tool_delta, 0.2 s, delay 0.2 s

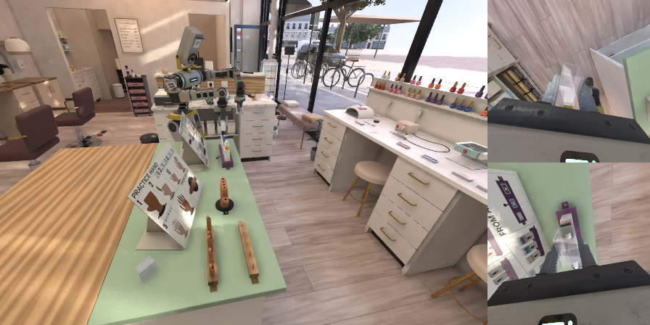R -133 481 1332, 0 100 0, 98 0 19, 33. L -25 515 1792, 0 100 0, -48 0 -88, 33. Base. Camera 696, 1 51 86, 100 -2 0

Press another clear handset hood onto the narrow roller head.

R501499508500500500490 L500500500500500500467 B500500500
